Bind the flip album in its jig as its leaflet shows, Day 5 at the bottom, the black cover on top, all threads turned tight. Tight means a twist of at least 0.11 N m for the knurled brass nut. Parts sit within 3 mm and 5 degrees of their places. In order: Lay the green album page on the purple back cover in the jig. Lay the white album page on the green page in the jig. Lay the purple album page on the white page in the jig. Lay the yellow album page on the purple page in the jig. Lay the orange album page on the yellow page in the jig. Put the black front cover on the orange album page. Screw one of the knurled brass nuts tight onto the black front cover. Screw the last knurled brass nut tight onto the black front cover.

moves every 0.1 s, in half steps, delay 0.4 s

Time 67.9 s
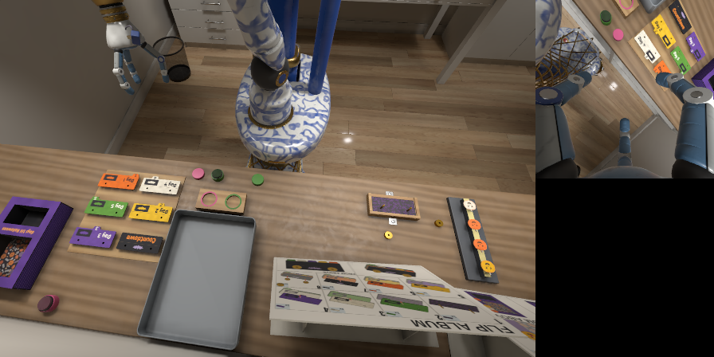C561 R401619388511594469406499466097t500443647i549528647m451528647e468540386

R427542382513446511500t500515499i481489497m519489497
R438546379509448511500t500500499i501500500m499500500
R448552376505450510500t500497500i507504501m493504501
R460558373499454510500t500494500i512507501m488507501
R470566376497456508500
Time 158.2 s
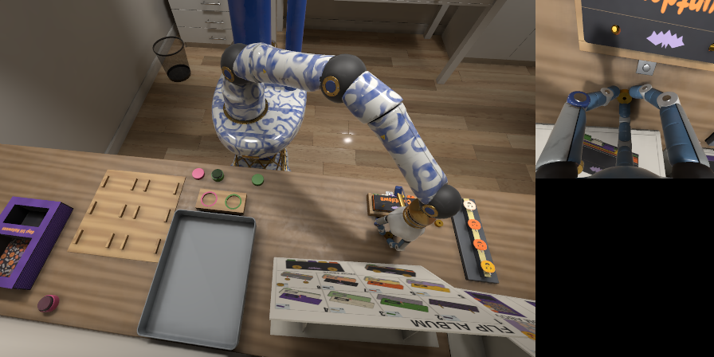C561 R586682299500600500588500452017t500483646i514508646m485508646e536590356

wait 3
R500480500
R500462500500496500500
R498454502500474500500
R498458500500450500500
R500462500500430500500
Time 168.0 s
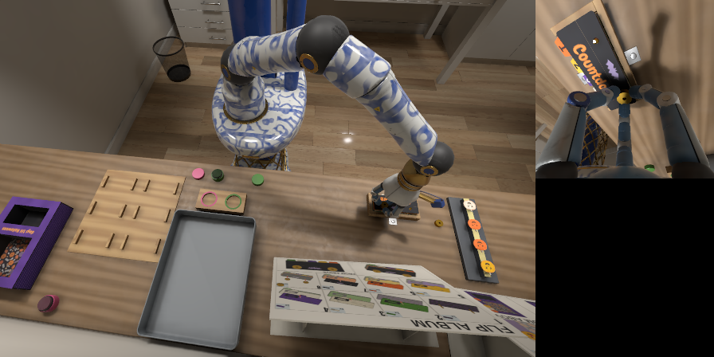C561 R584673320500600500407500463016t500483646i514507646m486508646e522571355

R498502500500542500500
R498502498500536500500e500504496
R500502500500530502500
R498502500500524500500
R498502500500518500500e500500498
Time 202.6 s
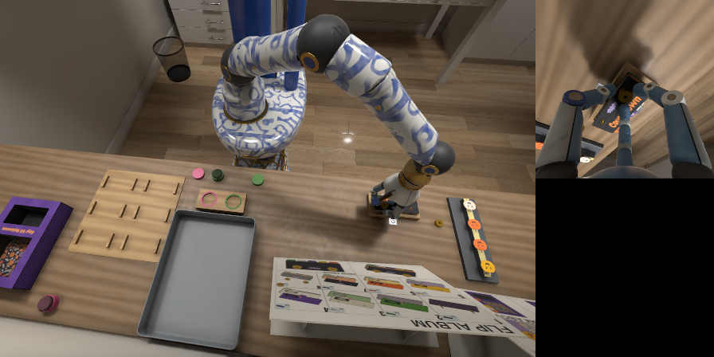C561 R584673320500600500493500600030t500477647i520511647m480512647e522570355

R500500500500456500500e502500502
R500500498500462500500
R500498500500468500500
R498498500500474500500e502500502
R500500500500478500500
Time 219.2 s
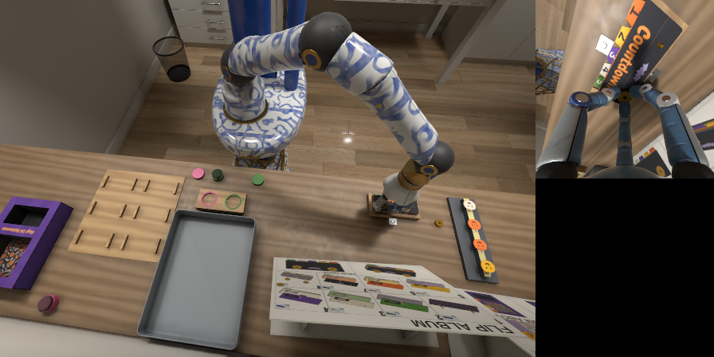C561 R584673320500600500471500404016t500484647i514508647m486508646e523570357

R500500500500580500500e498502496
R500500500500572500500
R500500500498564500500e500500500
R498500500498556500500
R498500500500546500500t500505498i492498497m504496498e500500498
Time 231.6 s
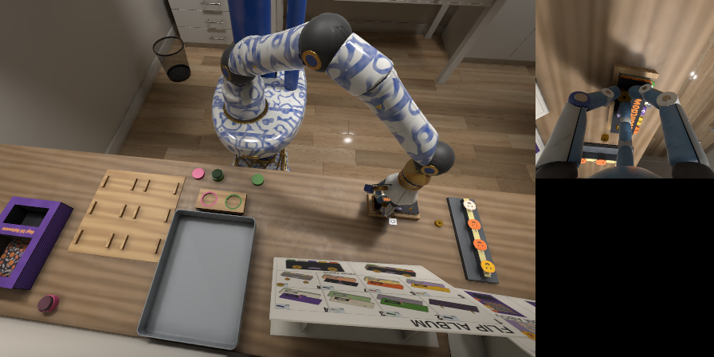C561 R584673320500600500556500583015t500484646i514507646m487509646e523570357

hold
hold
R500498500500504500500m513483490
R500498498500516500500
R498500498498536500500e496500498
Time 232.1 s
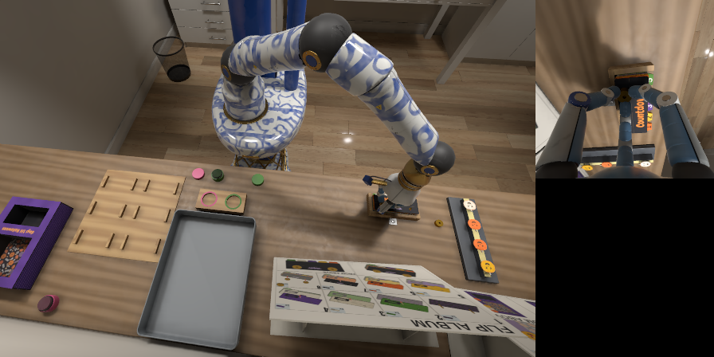C561 R584673320500600500569500572015t500484646i514507646m487509646e523570357

R498500500498556498500
R498498500500568498500e498498498
R498498500500566500500i481494490m512482490
R498500498500550500500e500502498
R500498500500528500500i479494489m514491491
R500500500
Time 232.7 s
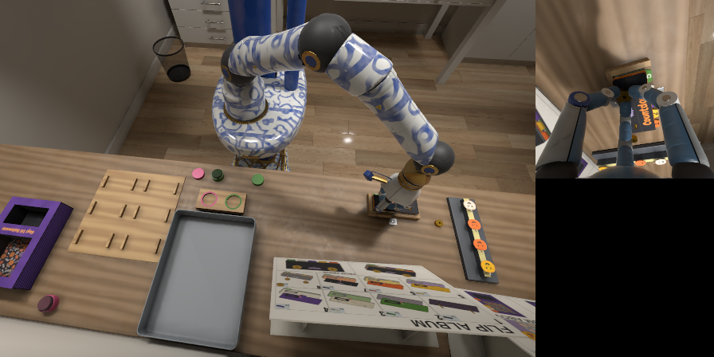C561 R584673320500600500587500549015t500484646i514507646m488509646e523570357

Rm515494491
hold
Rt501513494m516495492
hold
R500498502500502500500t501512494m516496492
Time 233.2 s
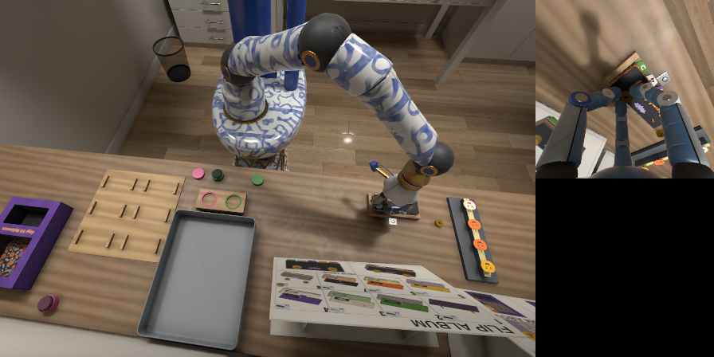C561 R583673320500600500598500521015t500486645i516507646m486502645e523570357

R502500502500510500500
R502500502500526500500e500500500
R500500502500548500500t501512493m517496491
R500500502500564500500e500500500
R502502502498568500500t501512494i476495488e500502498
R502502500498560500500t501511495i475497488
R504500500500540498500t501510495m518491489
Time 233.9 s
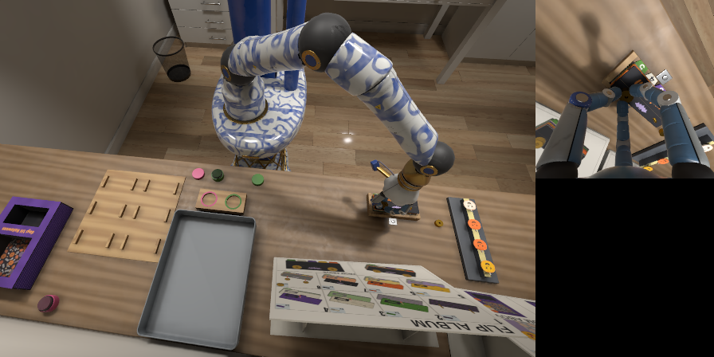C561 R583673320500600500600500509015t500486645i517506646m487504645e523570357

R504500500500518498500t501509495i475500488
Rt501509495i475502488
hold
Rt501509496i474503489m519490489
Rt501506497i481499491m514492492
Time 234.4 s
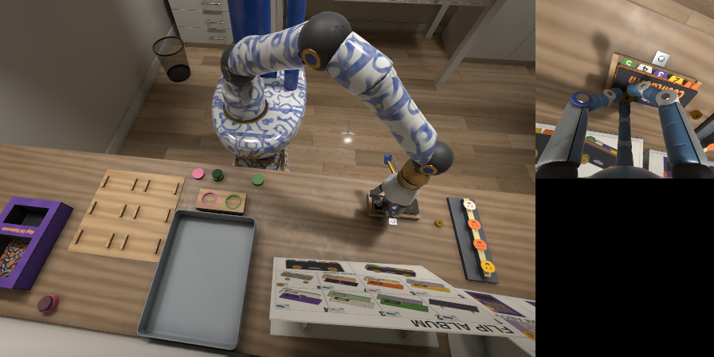C561 R583673320500600500593500464013t500488644i516503646m486508646e523570357

Rt500502499i494500498m505497498
R504498500t500499500i500501500m500501500
R504498500i501502500m499501500
Rt500499500i501502500m499501500
Rt500499500i501502500m498501500
Rt500496499i503504500m496503499
Rt500494500i502506501m496503500
Rt500493501i501506501
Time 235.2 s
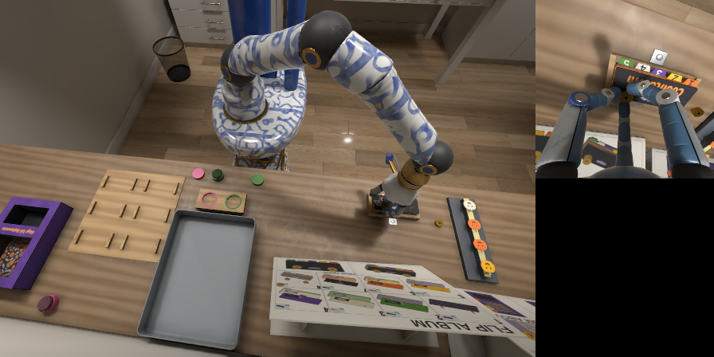C561 R584673320500600500592500462018t500485645i518502646m484508647e523570357

Rt500496502i500505501
hold
hold
hold
Ri500501500
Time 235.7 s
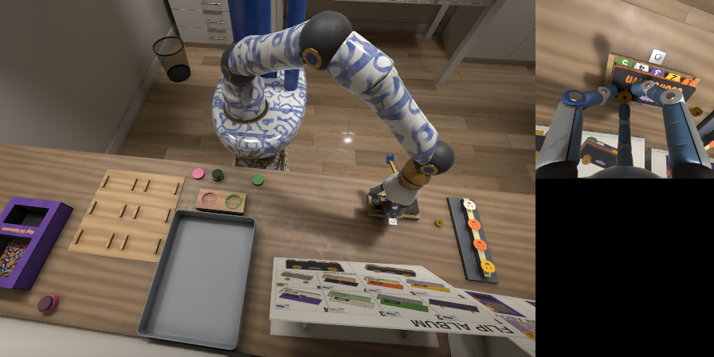C561 R584673320500600500592500462029t500478646i520509646m480511646e524570357

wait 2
R500498500500498500500
R500498500500488500500
R500500500500470500500
R498500500500450500500e498502496
R500500500500434500500e502500500
R500498500500424502500e502500502
R500500500500422502500e502502500
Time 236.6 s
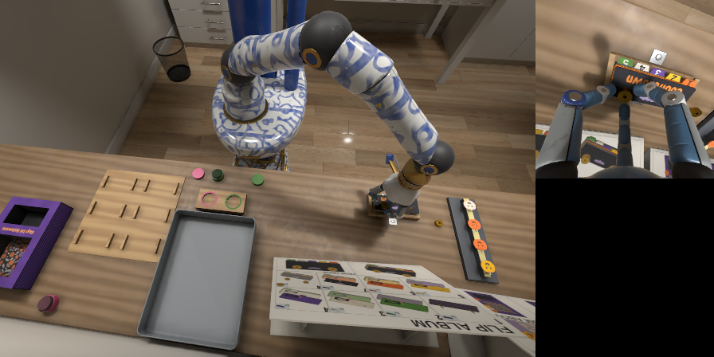C561 R584673320500600500595500468030t500477647i520511647m480511646e523570357

R500500502502430500500e502500502
R500500500502444500500
R500498500500464500500
R500500500500484500500
hold
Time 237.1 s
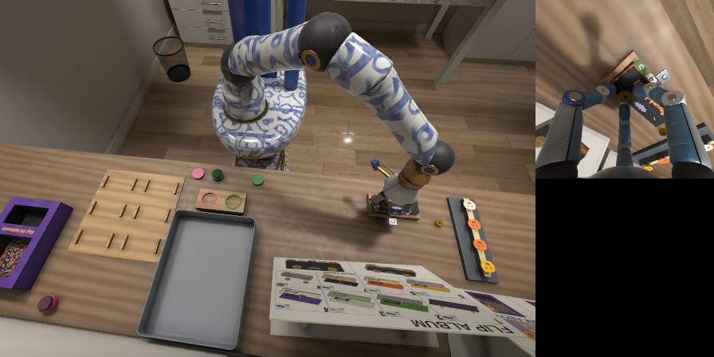C561 R584673320500600500596500529030t500477647i520511647m480511646e523570357

hold
Rt500502500i498499500m501500500
R500500502t500506500i496497500m504498500
Ri496497500
Rt500506500i495497500m504498500
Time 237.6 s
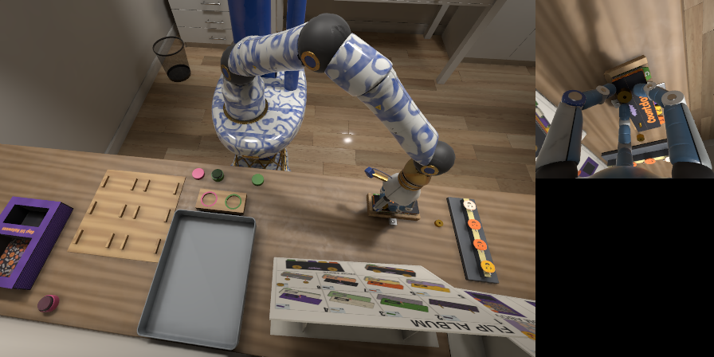C561 R584673320500600500587500549030t500477647i520511647m480511646e523570356

Rt500506500i495497500m504498500
Rt500501500i495497500m504498500
Rt500503499i498499499m501499500
Rt500508496i491495495m508495496
Rt500514493i485491490m515491491
Rt500517491i481489488m519489488
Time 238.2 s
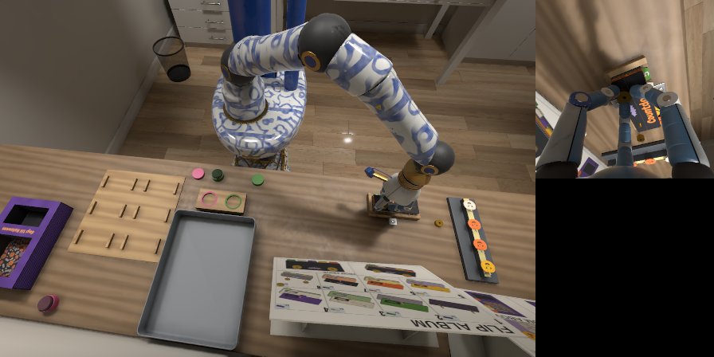C561 R584673320500600500587500549018t500484648i515508647m484509647e523570356

R500500500m518489489
hold
Rm516489490
R500498500500508500500
R500498500500526500500
R500500500498546500500e500500502
R500500500498554500500
R500498500500546500500m514487490e496500496
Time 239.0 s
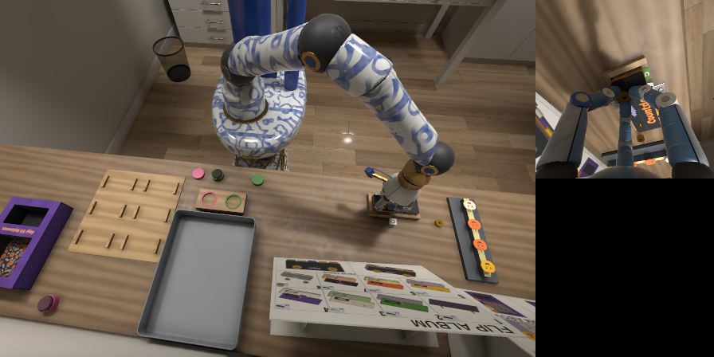C561 R584673320500600500588500547015t500485647i513508646m486509646e523570356

R500498502500528500500
Ri478493488m512485491
hold
hold
R500500500500504498500
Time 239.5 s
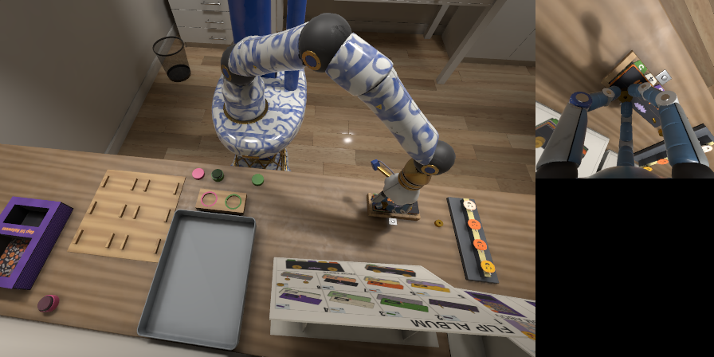C561 R584673320500600500599500512015t500485646i516505647m488509645e523570356

R500500500500518498500i477495488m513489491
R500500500500538500500e500502498
R502500502500556500500
R500500500500564500500m516487490e500502498
R500498500500560500500i479498490
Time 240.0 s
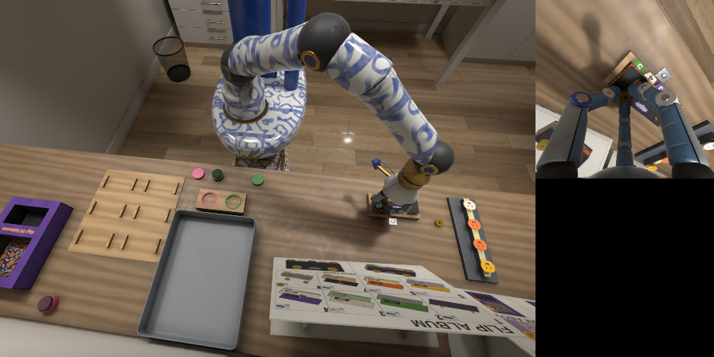C561 R584673320500600500600500509015t500485646i516505647m487507645e523570356

R500500498500542500500i478500490m514484490
R502500500500520500500t501514493i477502490m512481490e498500498
hold
Rt501514493i477504490m512479490
hold
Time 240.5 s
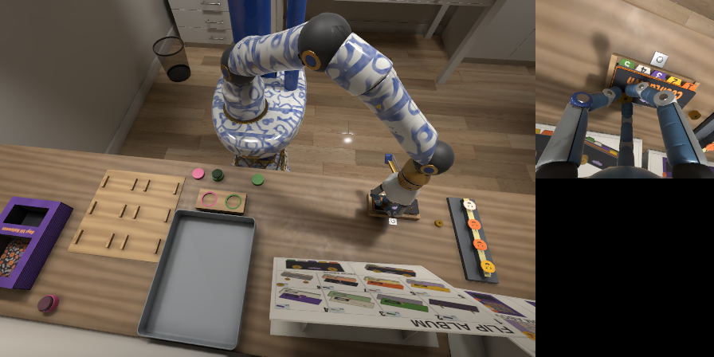C561 R584673320500600500592500460014t500486646i514501645m488512646e523570357

R500498498t501514493i476505489m512478489
hold
hold
hold
hold
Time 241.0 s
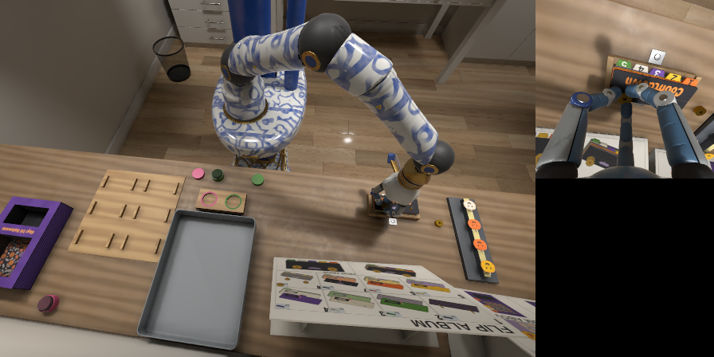C561 R584673321500600500591500458014t500486646i513502645m486511646e523570356

Rt501514493i478504490m514479488
hold
hold
hold
hold
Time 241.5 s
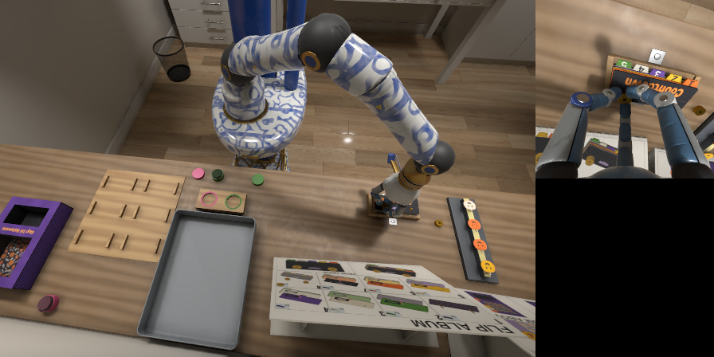C561 R584673321500600500591500458014t500486646i512504645m484510647e523570356

hold
Ri480503491m516479487
hold
hold
hold
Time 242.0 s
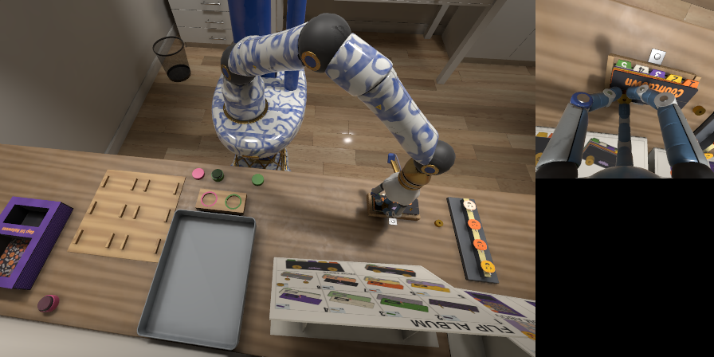C561 R584673321500600500591500458014t500487646i511505645m483509647e523570356

hold
hold
Rt500513493m517481486
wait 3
Rt500506497i492499496m510491494
Rt500499500i499500500m500500501
Ri501501500m499500500
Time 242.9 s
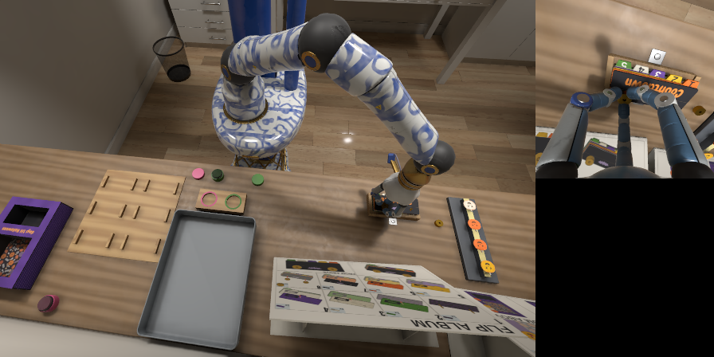C561 R584673321500600500591500458014t500487646i511505645m482509647e523570356

Rt500499500i500502500m498500500
Rt500498500i501502500m498500500
Rt500497500i501502500m497501500
Rt500490500i508507500m493504500
Rt500490500i510509500m494504499
R500500500i510508500m497503499
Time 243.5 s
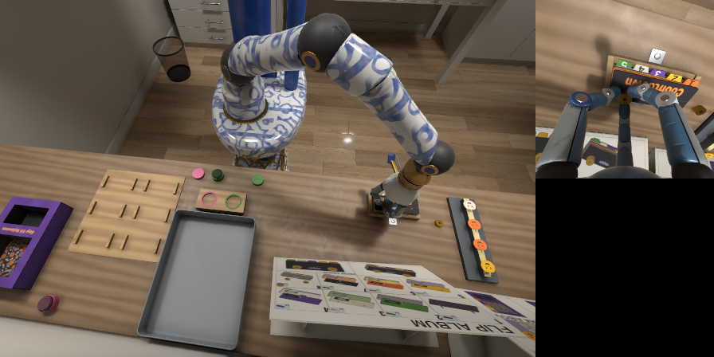C561 R584673320500600500591500458019t500485646i514506646m481510647e523570356

Ri504503500
Rm501500500
Rt500499500
hold
hold
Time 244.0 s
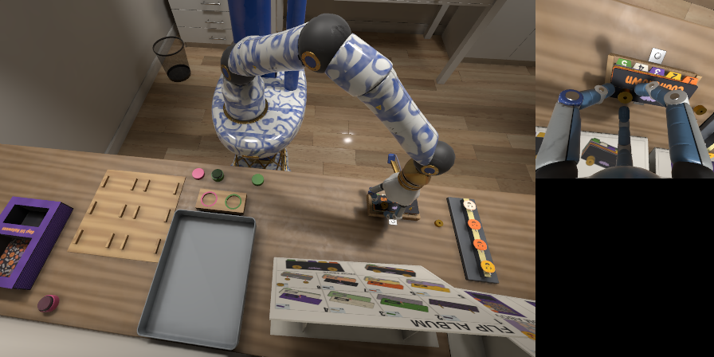C561 R584673320500600500591500458038t500474646i523514646m475513647e523570356

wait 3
R500498500
R500492500
R500484500
R500478500
R500474500
R500478500
hold
hold
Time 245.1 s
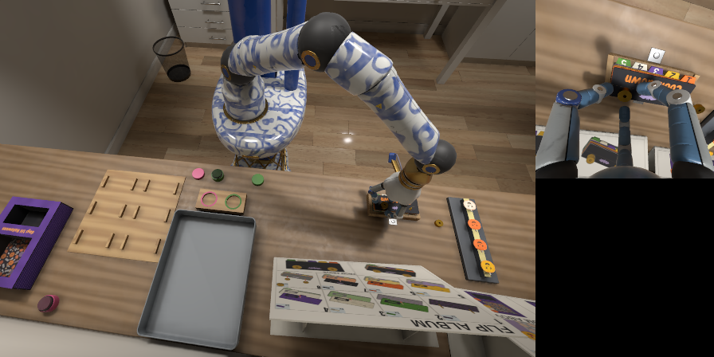C561 R584671320500600500591500458039t500473646i524514646m476513646e522569357

hold
hold
hold
R498492500
R498486500
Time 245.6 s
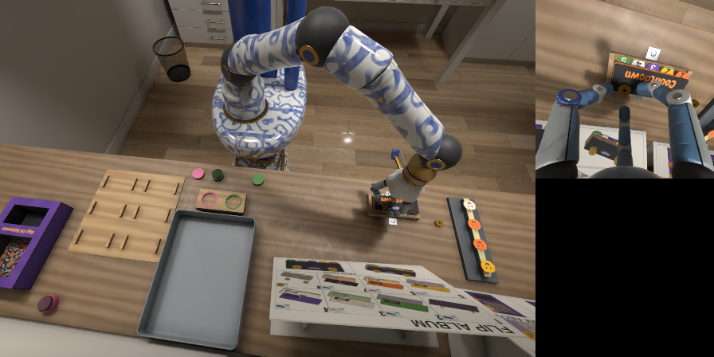C561 R584668320500600500591500458039t500473646i524514646m476513646e522568357

R500484500
R500486500
R500490500
hold
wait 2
B500502500
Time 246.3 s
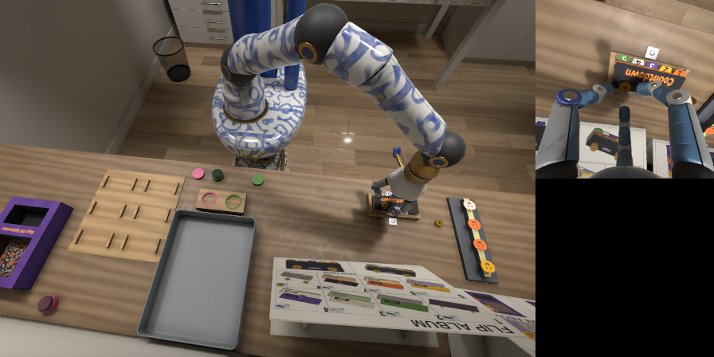C561 R584665320500600500591500458039t500473646i524514646m476513646e521567358

B500510500
B500521500
B500530499
B500535499
B500535499
B500532500
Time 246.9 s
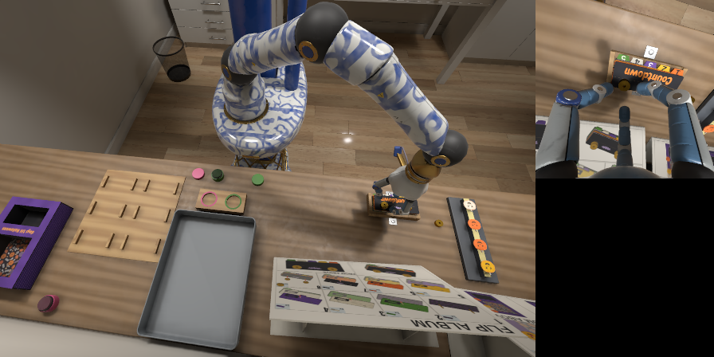C561 R586664320500600500591500458039t500473646i524514646m476513646e525567357

B500525500
B500515500
hold
hold
hold
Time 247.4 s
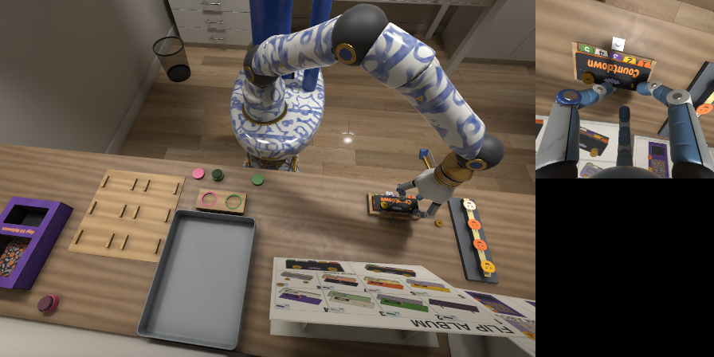C561 R603664318500600500591501458039t500473646i524514646m476513646e541567355

hold
hold
hold
R514500495
R529500487500498500500
